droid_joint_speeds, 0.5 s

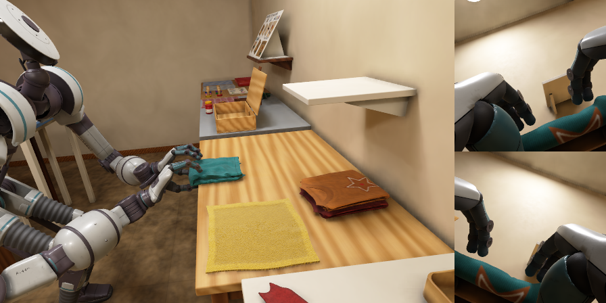R joints 53 52 -57 123 -81 -53 117, 680 -121 17, 93 25 -25, 25 2 97, 51, tips 22 23 153, 30 93 154, 6 96 154. L joints 43 28 -46 120 -84 -41 101, 679 -7 15, 93 -26 -25, -26 -1 -97, 49, tips 22 -25 153, 30 -93 155, 6 -95 154. Torso joints 289. Base. Camera 763 -1008 493, 5 92 -40, 99 -8 -7

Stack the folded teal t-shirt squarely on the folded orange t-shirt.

[0.00, 0.00, 0.00, 0.00, 0.00, 0.00, 0.00, 0.67, -0.001, 0.004, -0.001, 0.000, -0.009, 0.000, 0.000, -0.008, -0.001, 0.00, 0.00, 0.00, 0.00, 0.00, 0.00, 0.00, 0.69, 0.000, -0.003, 0.000, 0.000, 0.007, 0.000, 0.000, 0.006, 0.000, 0.000, 0.000, 0.000, 0.000]
